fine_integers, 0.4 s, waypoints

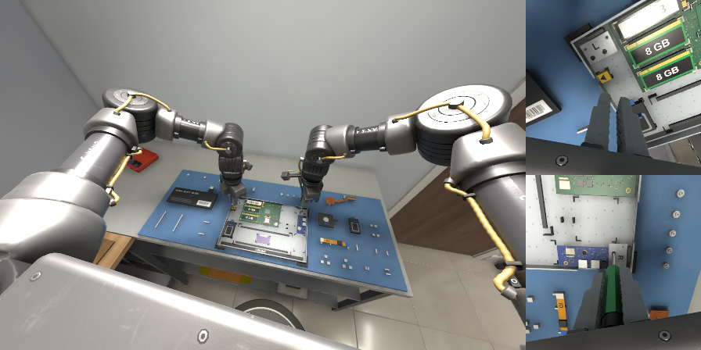R 533 -43 119, 0 0 -100, 95 31 0, 16. L 481 228 98, -8 6 -99, -62 -79 0, 9. Base. Head 14 48. Camera 127 20 691, 65 16 -74, 24 -97 0
53334,-4339,11932,-18421,-25419,12,1563,48115,22825,9813,-29320,10163,1520,909,0,0,0,2432,8363

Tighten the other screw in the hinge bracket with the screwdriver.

53354,-4331,11613,-18400,-25431,10,0,48137,22796,9828,-29317,10162,1525,955,1,0,0,2411,8365
